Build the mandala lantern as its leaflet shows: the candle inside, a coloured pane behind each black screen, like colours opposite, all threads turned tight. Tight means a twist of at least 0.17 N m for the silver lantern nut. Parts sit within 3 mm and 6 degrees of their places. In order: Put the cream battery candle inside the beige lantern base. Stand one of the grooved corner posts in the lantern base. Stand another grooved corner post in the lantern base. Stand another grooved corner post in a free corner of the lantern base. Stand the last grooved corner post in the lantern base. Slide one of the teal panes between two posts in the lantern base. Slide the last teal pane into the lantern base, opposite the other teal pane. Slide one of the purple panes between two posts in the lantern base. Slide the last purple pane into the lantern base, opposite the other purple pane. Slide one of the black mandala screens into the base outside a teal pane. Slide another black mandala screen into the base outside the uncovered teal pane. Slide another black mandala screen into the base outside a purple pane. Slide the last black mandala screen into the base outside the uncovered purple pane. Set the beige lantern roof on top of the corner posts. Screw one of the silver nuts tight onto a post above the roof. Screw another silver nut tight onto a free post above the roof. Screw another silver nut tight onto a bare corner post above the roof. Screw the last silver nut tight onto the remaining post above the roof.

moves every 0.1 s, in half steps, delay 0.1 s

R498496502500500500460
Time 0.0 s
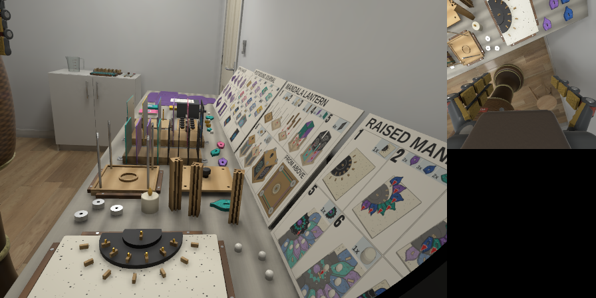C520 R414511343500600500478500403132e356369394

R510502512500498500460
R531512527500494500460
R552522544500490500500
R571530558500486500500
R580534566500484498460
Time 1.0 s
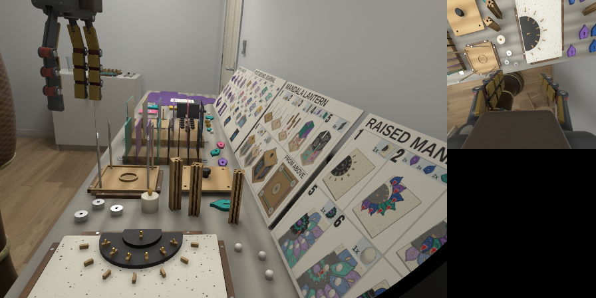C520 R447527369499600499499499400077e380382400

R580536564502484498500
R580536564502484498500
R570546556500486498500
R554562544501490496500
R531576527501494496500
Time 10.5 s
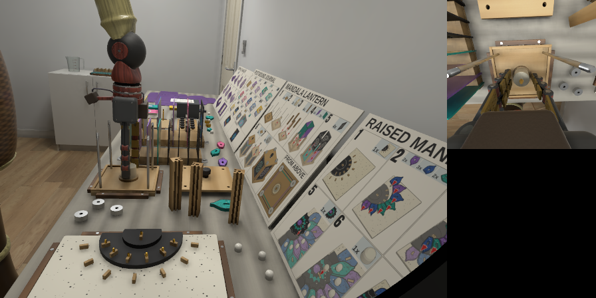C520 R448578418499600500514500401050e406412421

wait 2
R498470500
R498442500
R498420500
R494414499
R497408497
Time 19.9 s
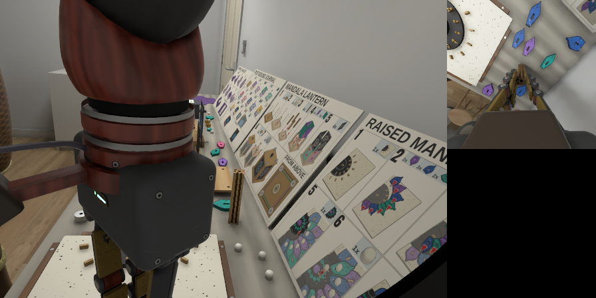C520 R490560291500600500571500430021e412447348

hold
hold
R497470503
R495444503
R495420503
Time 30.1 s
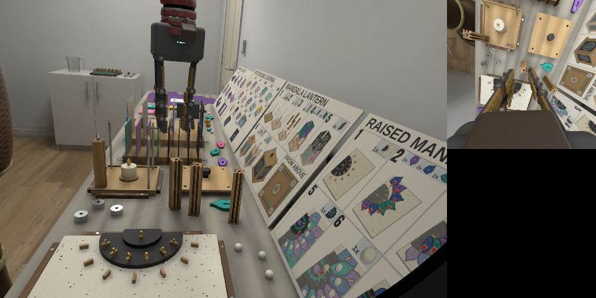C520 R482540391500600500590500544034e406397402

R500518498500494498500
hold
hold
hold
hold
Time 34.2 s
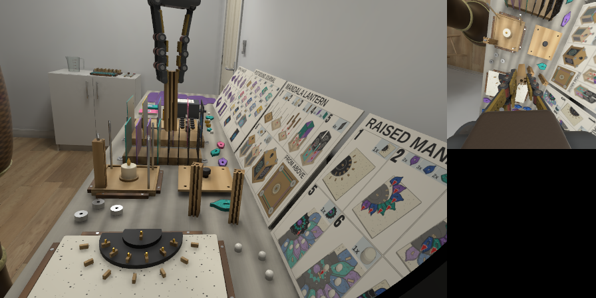C520 R473514398501600500591499540021e389380407

R415498564502516500500
R413504563502518502500
R413502561502518502500
R413502561502516502500
R415502562500516500500
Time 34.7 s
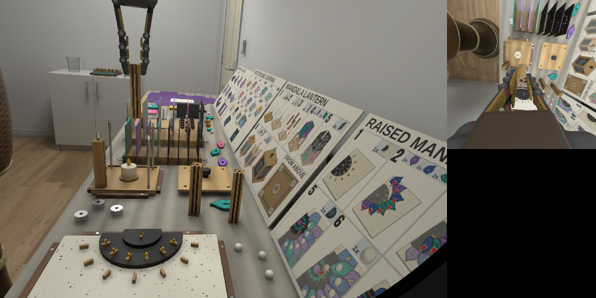C520 R450515416501600500597499525021e374372415

R418502560500516500500
R425502555502514500500
R442500541502510502500
R462500525502508502500
R483502511
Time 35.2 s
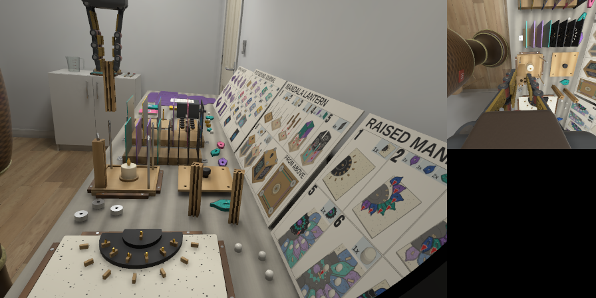C520 R432516429501600499599499514021e364368420

R496502501
R498500498
hold
hold
hold
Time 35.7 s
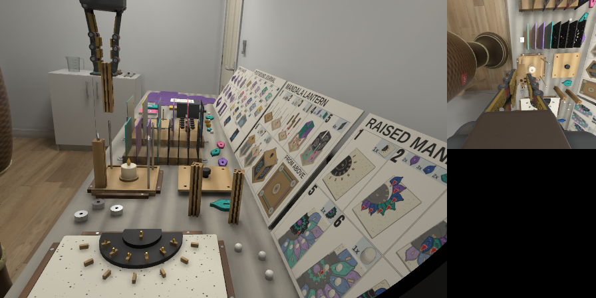C520 R432517429500600500599500513021e364368420

R498506500
R498516500
R496520499
R496516499
R496510499
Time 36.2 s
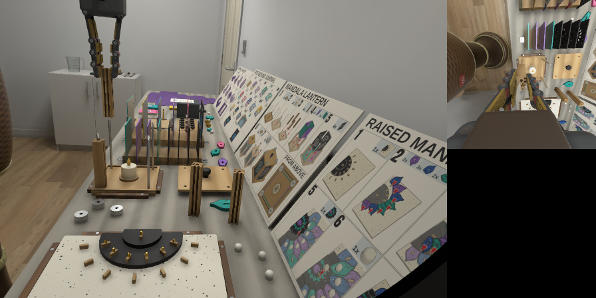C520 R432521430500600500599500513021e367370420

R496506499
R496504499
R498504498
R498504498
R498504498
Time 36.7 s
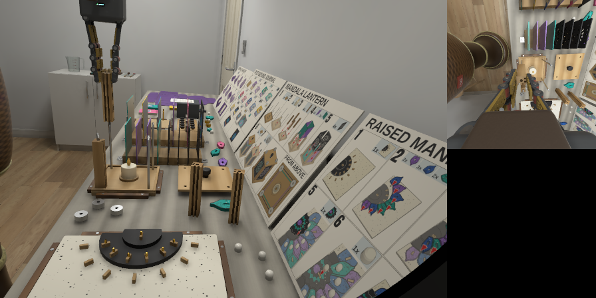C520 R432524430500600500599500513021e368371420

hold
hold
hold
R496542499
R498586500
R500602498
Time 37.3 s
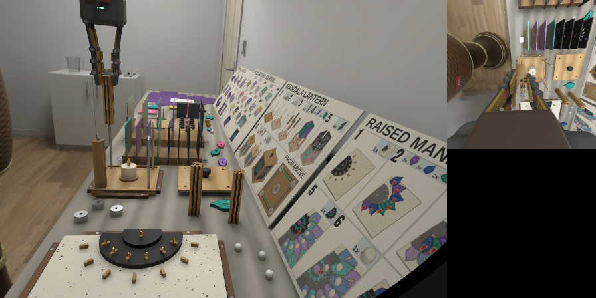C520 R432531430500600500599500513021e376376422

R503594497502500502500
R499578496
R499560496
R498540498
R500526498
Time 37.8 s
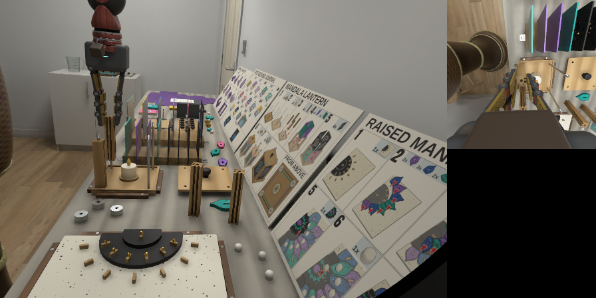C520 R433553430499600500599501513021e390389423

R500516498
R500510498
R498504498
R498502498
hold
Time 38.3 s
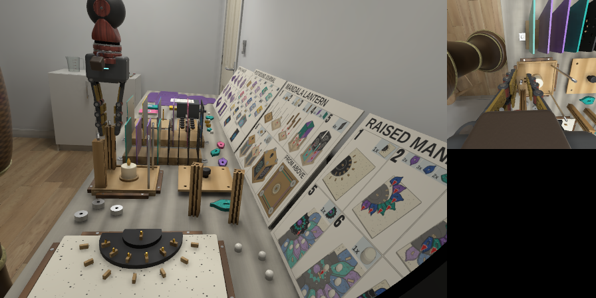C520 R433557429499600500599501513021e392391423

hold
R498498498500500500513
hold
hold
hold
hold
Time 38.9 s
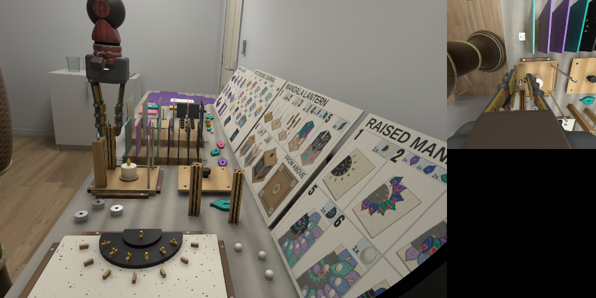C520 R433558429499600500599501513030e393392423

R496496499
hold
hold
hold
R498472500
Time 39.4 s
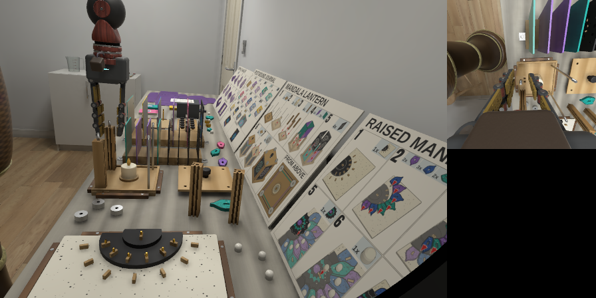C520 R433557429499600500599501513034e392392424

R498444498
R501422496
R508416491500502500500
R538432475500504500500
R566458459500506500500
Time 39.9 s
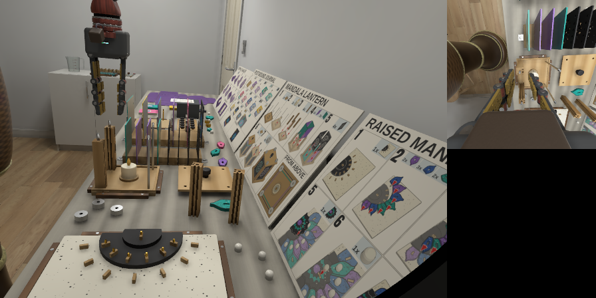C520 R436539427500600500599500512034e382381421

R587482449500506502500
R593494446500508500500
R594498444500508498500
R590496444498508498503
R589494446498508498500
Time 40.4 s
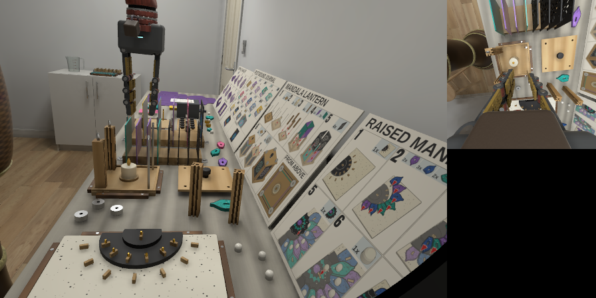C520 R462538413499600501600501505034e394387413

R589494446498508498500
R591496446498508498500
R592498444500508498500
R592498444500508498500
R592496444498508498500
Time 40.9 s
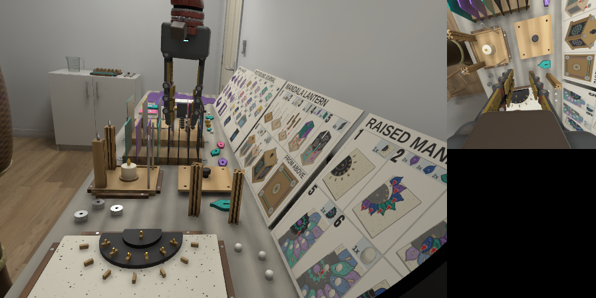C520 R488538398499600501600501497037e408400405

R591496446498508498500
R589498446498508498500
R585500449498508498500
R575504455498506498500
R548516469
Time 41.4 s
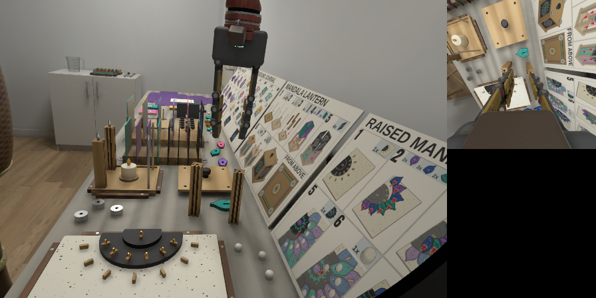C520 R511538385499600500600501490037e419414400

R519526488501502496500
R500516498
R498500500
hold
hold
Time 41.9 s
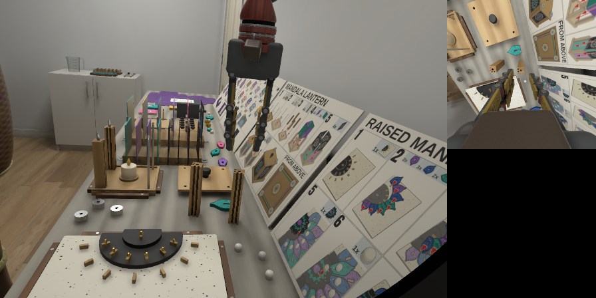C520 R515542382500600500599500489037e423422397

hold
hold
R496514499
R494532501
R494544501
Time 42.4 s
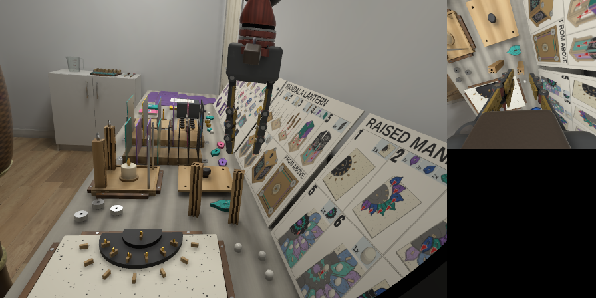C520 R515545382500600500599500489037e423423397

R498542500500502500500
R498542500
R496540499
R496532499
R496524499
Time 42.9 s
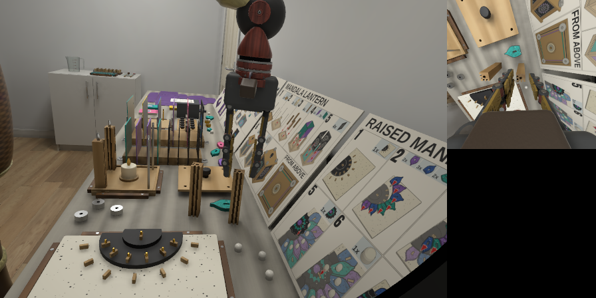C520 R516558383500600500599500488037e427432397

R496512499
hold
hold
R497496497500500500473
hold
hold
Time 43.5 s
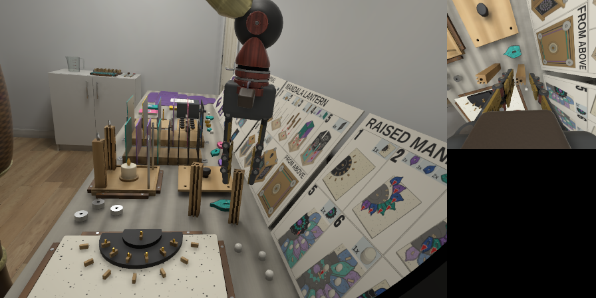C520 R515560382500600500599500488037e427434397

hold
hold
hold
hold
hold
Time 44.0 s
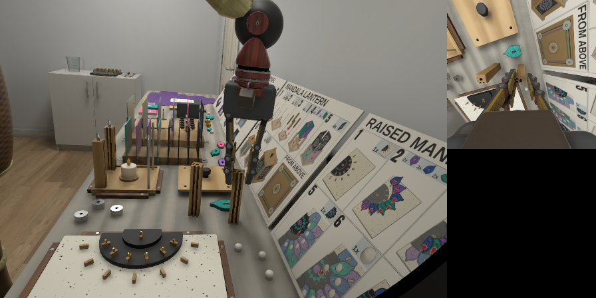C520 R515560382500600500599500488022e427434397

hold
hold
hold
hold
R496472499
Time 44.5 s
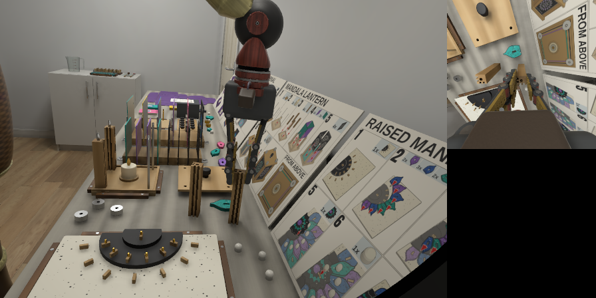C520 R515560382500600500599500488021e427434397

R496444499
R498420500
R496412499
R498408500
R498408498
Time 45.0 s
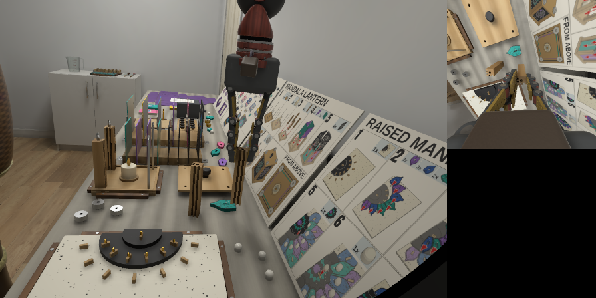C520 R515543383500600500599500488021e423421398

R497410497
R496410499
R491410504500498500500
R481414514
R456440535500494500500
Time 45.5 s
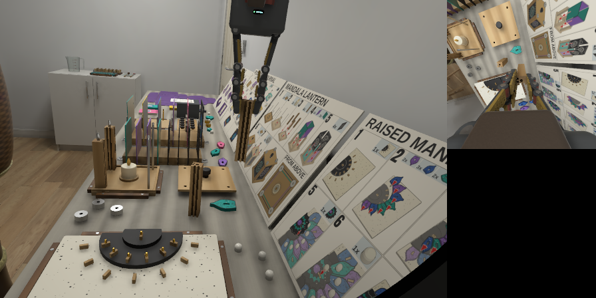C520 R514520383500600500599500489021e416407399

R433468557500492500500
R420488569500490502500
R417496570500490502500
R418502568502490502500
R420502569502490500500
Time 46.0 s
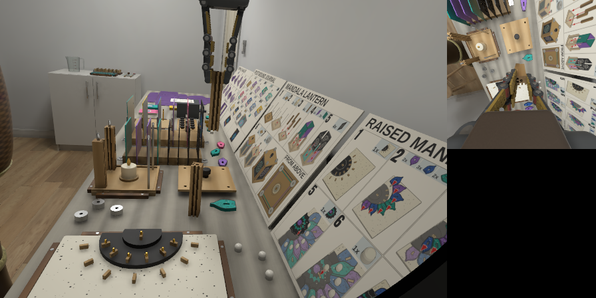C520 R496514400501600499600499497021e402390409

R420500569502490500500
R417500570502490502500
R417500570502490502500
R417500570500490500500
R422500567500490500500
